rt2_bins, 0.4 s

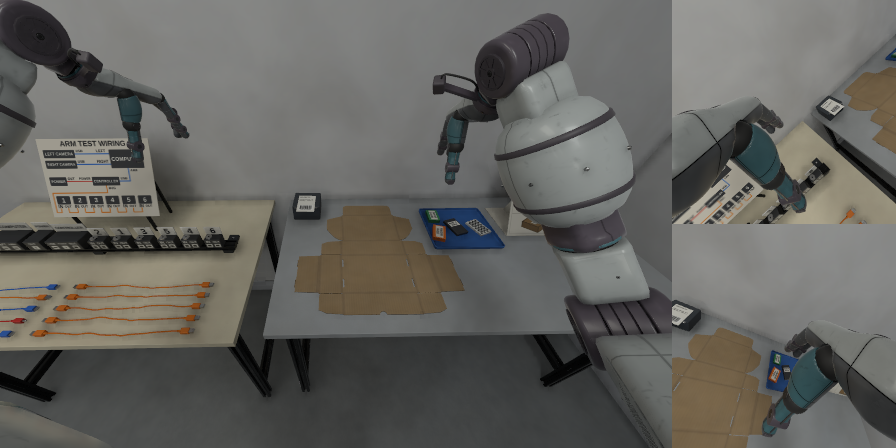R 755 -114 443, 0 0 -100, 100 0 0, 119, tips 21 -14 152, 30 130 154, 6 130 155. L 632 577 472, 0 0 -100, -100 0 0, 119, tips 21 13 152, 30 -130 154, 6 -130 154. Base. Camera 170 20 718, 73 18 -66, 24 -97 0

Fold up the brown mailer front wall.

0 128 128 128 128 128 128 0 128 128 128 128 128 128 128 128 128 128 128 128 128 128 128 0 128 128 128 128 128 128 128 128 128 111 74 146
